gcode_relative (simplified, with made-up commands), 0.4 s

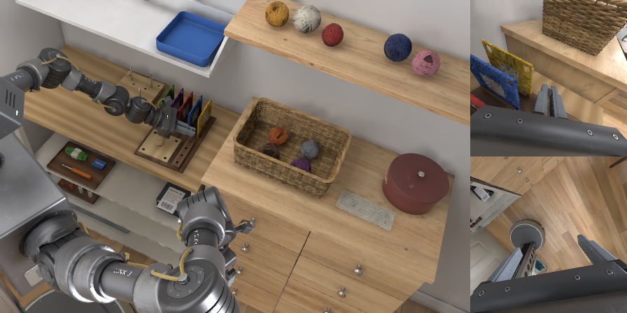R 327 -413 338, 0 0 -100, 0 -100 0, 110. L 708 100 91, 63 -64 -44, -71 -71 0, 6. Base. Camera -32 -734 1415, 47 39 -79, 72 -68 9

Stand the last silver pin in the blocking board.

T2 G91 G1 X-0.7 Y1.6 Z28.3 A0.0 B0.0 C0.0 S0.0
